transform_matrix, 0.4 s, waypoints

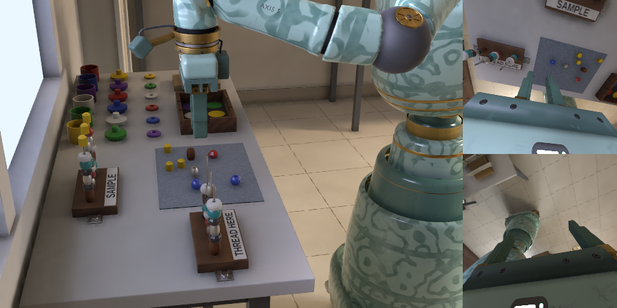R 334 -307 276, 0 0 -100, 0 -100 0, 110. L 532 449 136, 1 1 -100, 12 -99 -1, 26. Camera 501 1329 520, -2 -90 -44, -100 2 -1
right matrix: 1.000 -0.002 0.000 0.334 -0.002 -1.000 0.000 -0.307 0.000 0.000 -1.000 0.276; gripper: 0.110
left matrix: 0.993 0.119 0.005 0.532 0.119 -0.993 0.008 0.449 0.006 -0.007 -1.000 0.136; gripper: 0.026

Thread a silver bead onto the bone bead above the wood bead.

left matrix: 0.993 0.119 0.008 0.546 0.119 -0.993 0.004 0.365 0.008 -0.003 -1.000 0.038
